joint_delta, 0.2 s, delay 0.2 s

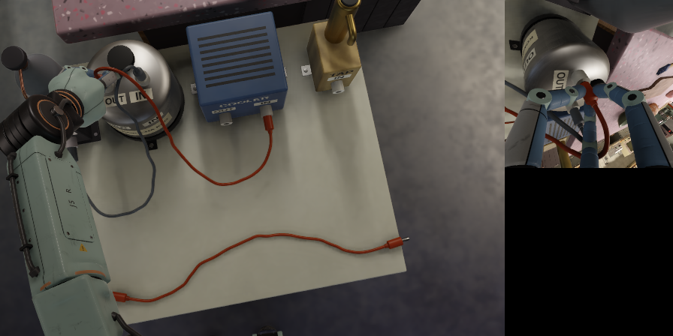R joints -14 42 60 -26 43 42, 726 108 220, 51 -15 -85, 83 -20 53, 12, tips 0 -13 143, 11 8 145, -12 9 146. Torso joints 251. Base. Camera 419 -118 1096, 12 -2 -99, -17 -99 0

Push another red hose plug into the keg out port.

R499528459507534483509t500522486i468480473m534478472 B500500500
